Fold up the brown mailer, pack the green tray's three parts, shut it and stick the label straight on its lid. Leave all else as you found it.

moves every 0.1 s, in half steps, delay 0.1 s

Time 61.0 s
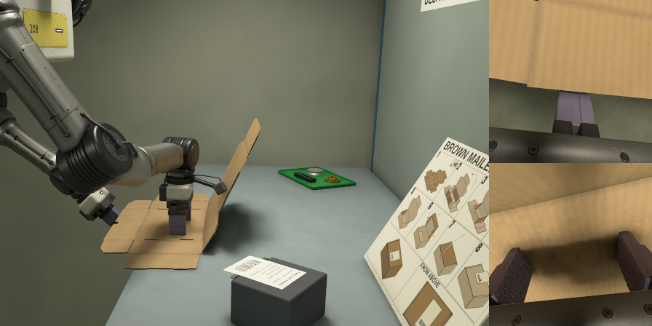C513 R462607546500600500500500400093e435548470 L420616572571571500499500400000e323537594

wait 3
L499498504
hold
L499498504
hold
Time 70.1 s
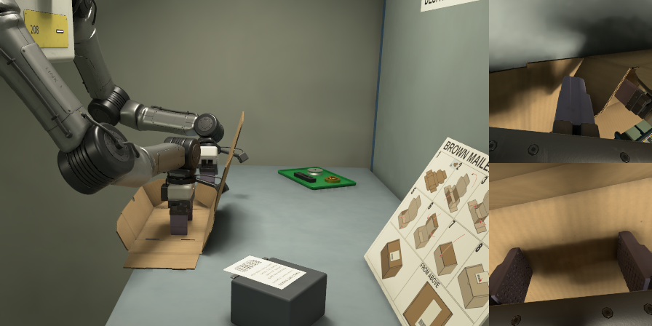C513 R463607546500600500499500400093e435548471 L474596592501586449500449414000e396545640

L487496435522498493500
L498500433520496492500
L513510436513496492500
L524518441506498492500
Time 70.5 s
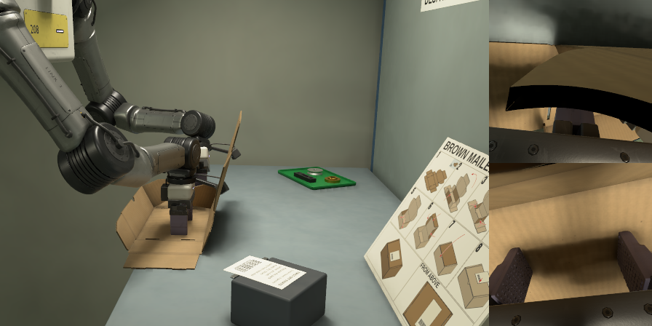C513 R463607546500600500499500400093e435548471 L471595579507593464500464407000e396548635

L520514465
L504504491
L485492521500500503500
L473486542498502506500
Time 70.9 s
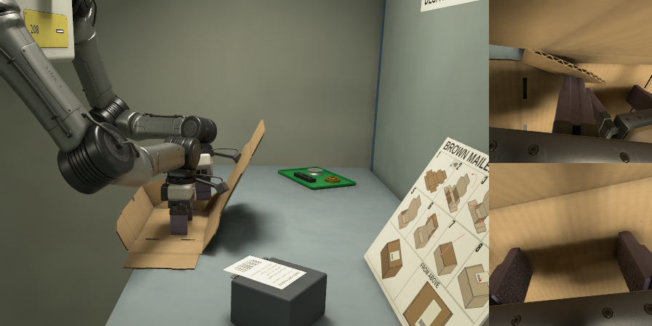C513 R463607546500600500499500400093e435548471 L474597571510594466500466406000e399552629

L474488555493502507500
L483496559487504508500
L497500557483504507500
L505502552481502506500
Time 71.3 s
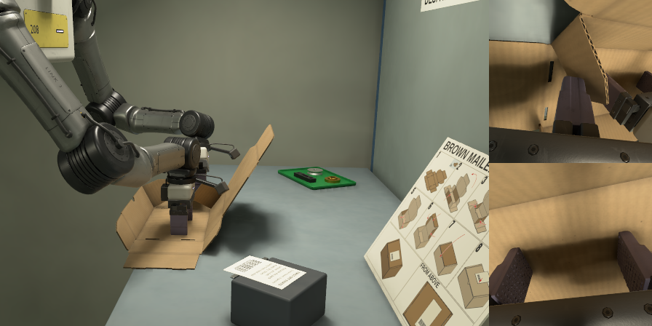C513 R463607546500600500499500400093e435548471 L470595581506592462500462408000e395547637

L506502533488500504500
L501502513
L497502500
hold
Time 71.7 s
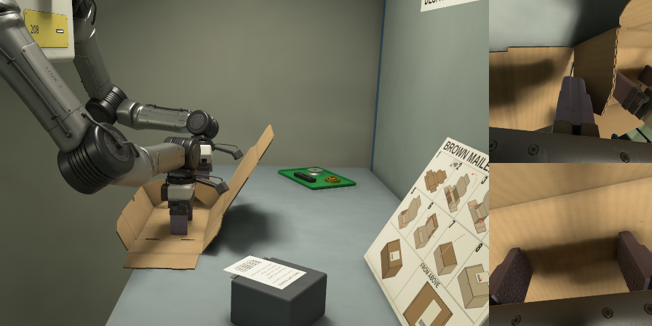C513 R463607546500600500499500400093e435548471 L471595588503589454500454411000e395544641

hold
hold
R491486496500498500460 L491472506500508500540
R485444497502498501460 L486446510504516498540
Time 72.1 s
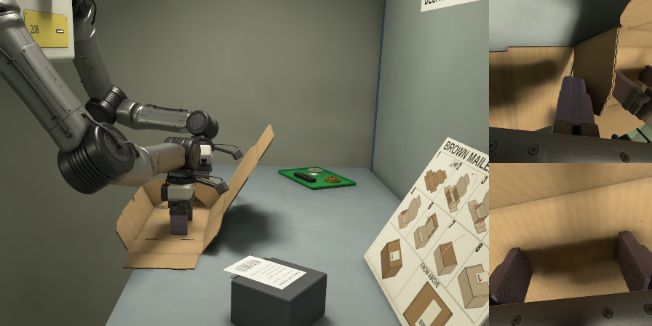C513 R463607546500600500499500400093e435548471 L471595588503589454500454411000e395544641

R482408497504498501460e533476470 L488444511506524495540
R481402492507500500460 L494462508507532493540
R463424469513500499460 L495472507509536491540
R438454449519500501460 L491474506510536492540
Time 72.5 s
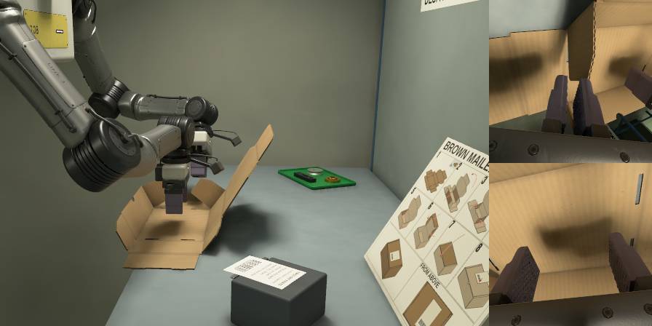C513 R460592545500600503500503400072e439545465 L469585590498590457484457411015e397539646

R423478436520500502460 L488474504510536492540
R422486431522500500460e443518397 L490474500510536492540
R423490432522500500460e434514395 L492476494509536491532
R422494431523500502464 L489480488509536491500
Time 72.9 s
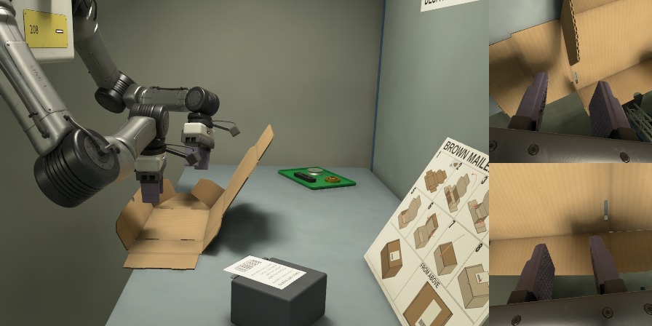C513 R446585534501599517500517401036e432548446 L467579591494593465459465415051e400535650

R423500432522500500500 L488488479507536493500
R428510432522498500500 L488496475510536492500
R444538441522498500500 L489502473510536492500
R461568451520500502500e419490427 L489504473510536492500
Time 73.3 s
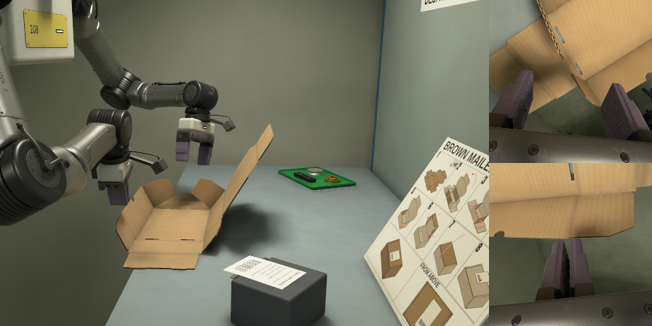C513 R430584520500595532500532405000e417547425 L465576588491596473437474427074e404534651

R489588463513500502500e438496457 L489504473509536491500
R509586477509500501500 L488506475509534491500
R515556489 L493506475510534492500
R508522496 L494506474510536492500
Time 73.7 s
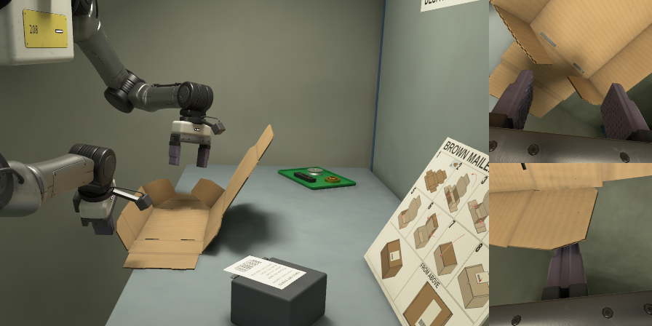C513 R426600512499591542500542409000e406546415 L462577582492598481419482444074e408535648

R501502498 L491506472509536491500
L489506473509536491500
L493508475509536491500
L493512475510536492500
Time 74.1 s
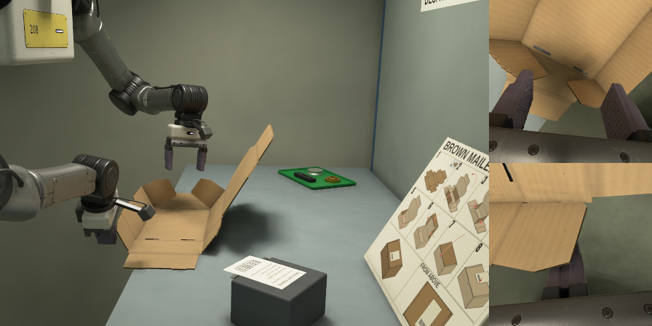C513 R427603512499591542500542409000e405546415 L461578576494599490406491466074e413537645

L493516478510536492500
L494524481507534493500
L496542485506528495500
L498562486505520496500
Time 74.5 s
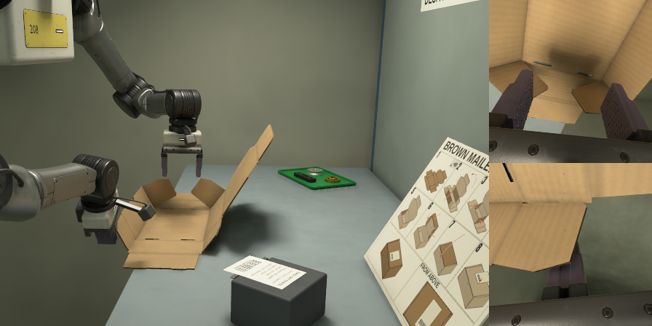C513 R427603511499591542500542409000e406546415 L459582572498600498400498491074e416538642

L498584489
L499594492501502498500
L498582496
L500556500
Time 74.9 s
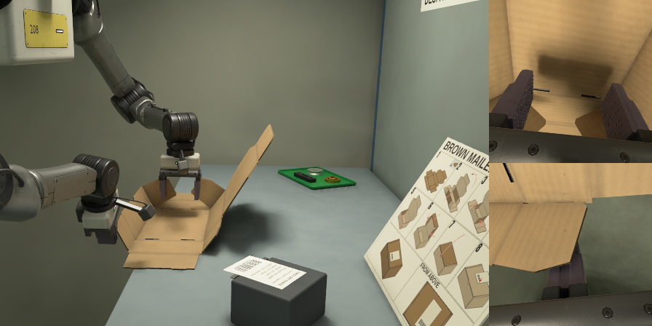C513 R427603512499591542500542409000e406546415 L459598569499600500400499500074e415542637

L502534501
L502522501
L499522502
L497524500
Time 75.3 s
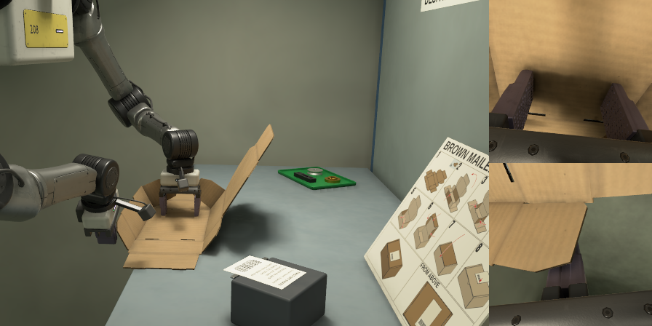C513 R427603512499591542500542409000e406546415 L459606569500600500400500500074e413544635

L497526500
hold
hold
hold
hold
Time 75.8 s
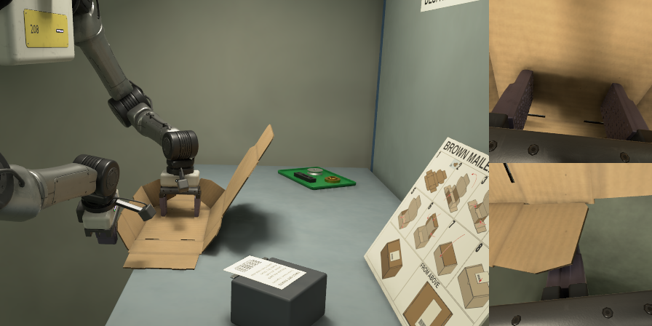C513 R427603512499591542500542409000e405546415 L459607569500600500400500500074e413544635

hold
R499498494
R497498493
hold
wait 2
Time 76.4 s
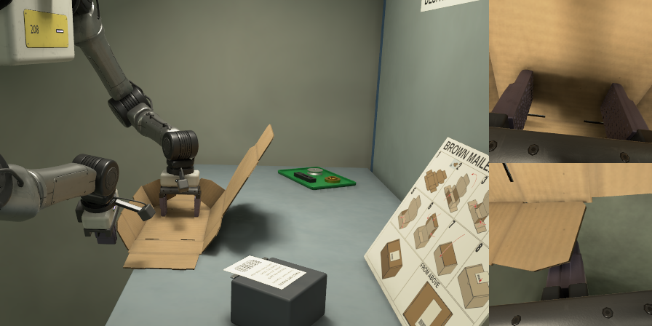C513 R427603511500591542500542409000e405545414 L459607569500600500400500500074e413544635

Re489506502
Re468516507
Re449522513
Re441524518
R500500497e439524521
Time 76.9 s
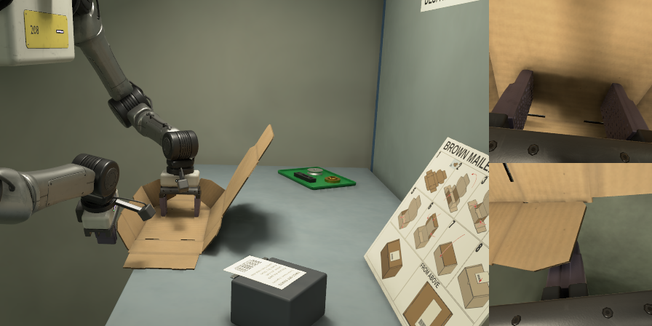C513 R427603511499590543500543410000e400548416 L459607569500600500400500500074e413544635

Re441524525
Re447518524
hold
hold
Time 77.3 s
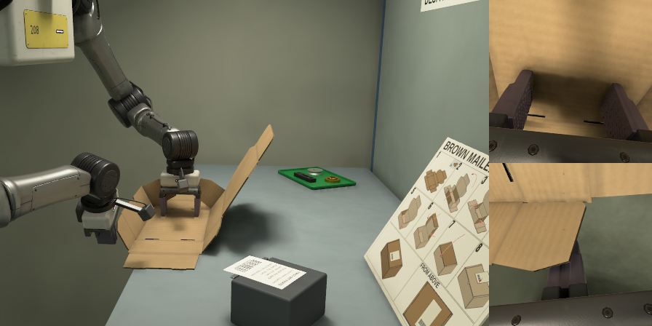C513 R427603511499590543500543410000e388552420 L459607569500600500400500500074e413544635

hold
hold
R531494490
R565490484
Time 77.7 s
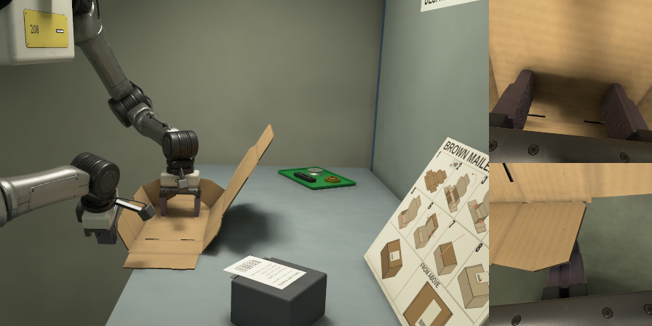C513 R427603511499591543500543409000e387553421 L459607569500600500400500500074e413544635

R581478496
R572468519e553508529
R561466542e549516549
R548472558
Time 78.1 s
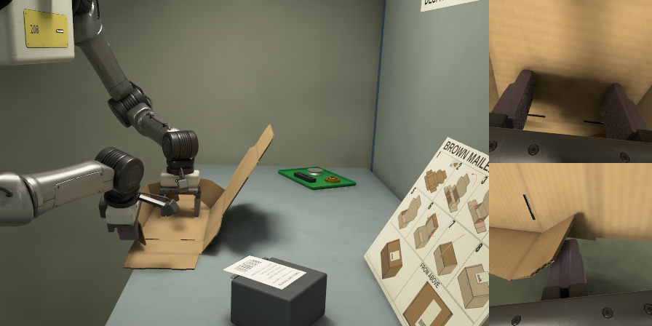C513 R441599512499591542500542409000e397553423 L459607569500600500400500500074e413544635

R531482571
R512490577
R488504577
R472514568e490522559
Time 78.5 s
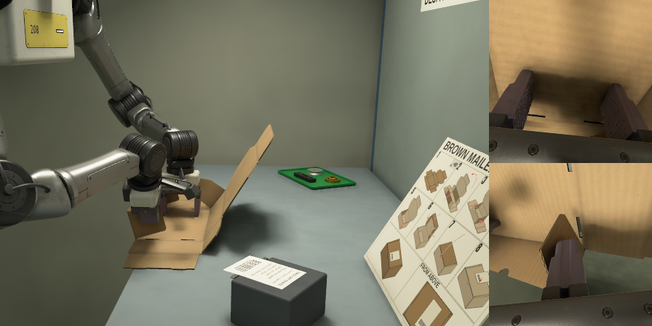C513 R448595525499591542500542409000e406556436 L459607569500600500400500500074e413544635

R475512543
R491504509
R516492467
R527486436
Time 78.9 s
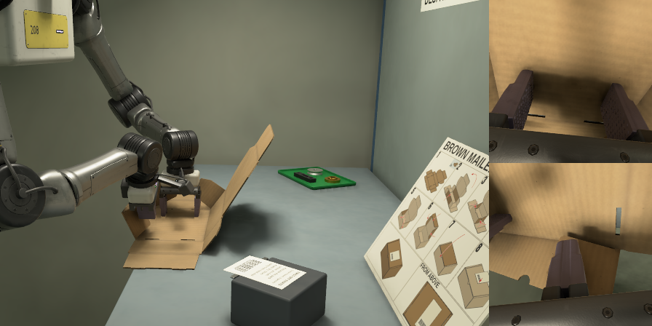C513 R444596535499591542500542409000e405559444 L459607569500600500400500500074e413544635

R517492417
R505502413e482478429
R526510421506500499500e491478440
R561514430510500500500e510476454
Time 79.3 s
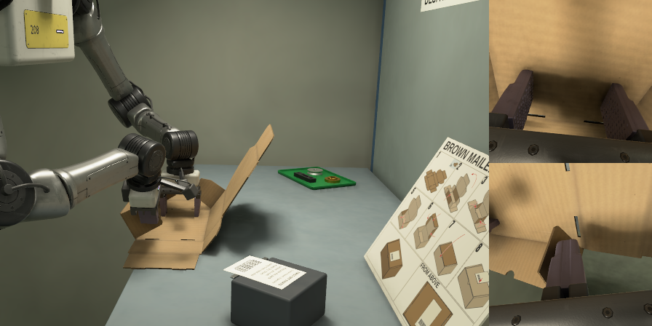C513 R448595520500591542500542409000e404555432 L459607569500600500400500500074e413544635

R583516436513500499500
R585514437514500500500
R583514436514500500500
R585514437513500499500
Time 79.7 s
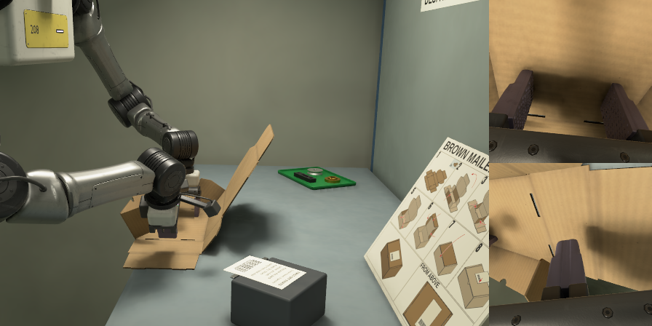C513 R462598507500586550500550414000e408550423 L459607569500600500400500500074e413544635

R591512454513500499500e538488505
R595510472514500500500e548494526
R599506498514500500500e558498546
R594504519513500499500
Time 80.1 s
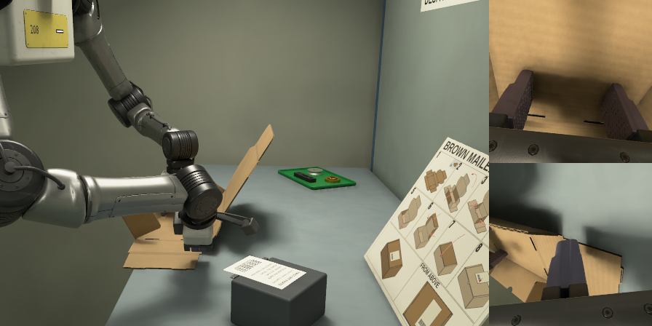C513 R481600498499581559501559419000e416547424 L459607569500600500400500500074e413544635

R559506556512500501500
R521508578512502501500
R496508561 L497526500
R494504523
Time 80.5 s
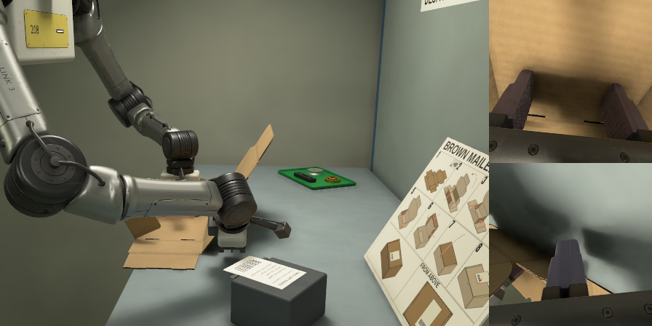C513 R494601507499575566500566425000e426548436 L459607569500600500400500500074e413544635

R490502498
R478502497
R455500491493500500500
R439494486486500500500
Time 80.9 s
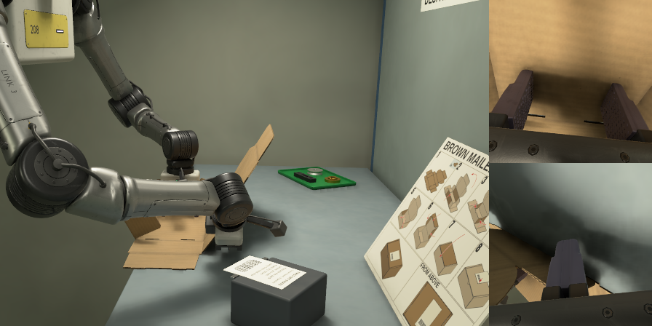C513 R492602511500574567500567426000e425549437 L459607569500600500400500500074e413544635

R433482495481500499500e466504469
R436470511481500499500e474504482
R446466528480500501500e488504496
R454470538478500500500e501506513
